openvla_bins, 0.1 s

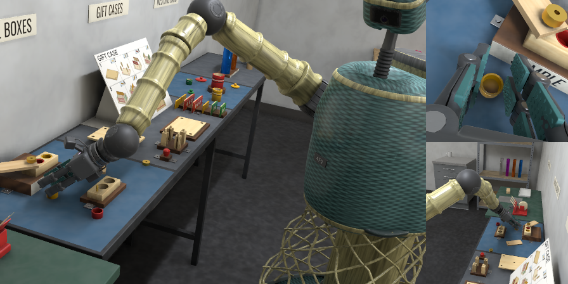R -422 106 1256, -84 47 26, 7 -38 92, 28. Base. Camera 1485, 14 -91 -39

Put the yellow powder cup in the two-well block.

131 118 125 129 122 125 52 128 128 128
